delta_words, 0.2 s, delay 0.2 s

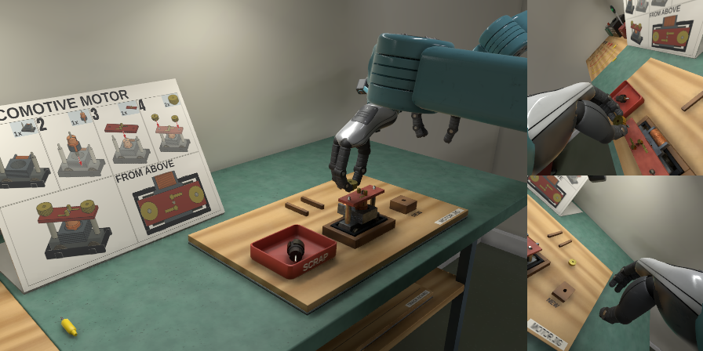R 356 302 1033, 0 100 0, -69 0 73, 42, tips 15 18 124, 24 76 126, 7 75 125. L 158 340 860, 0 100 0, 74 0 68, 17, tips 15 -31 124, 23 -63 125, 6 -63 125. Base. Camera 472, 0 36 93, 100 -1 0

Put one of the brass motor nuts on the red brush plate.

R right 0 close 1t500500500i500500500m500500500 L down 5 tipaway 0 close 15t501482495i498509497m500509496 B500500500
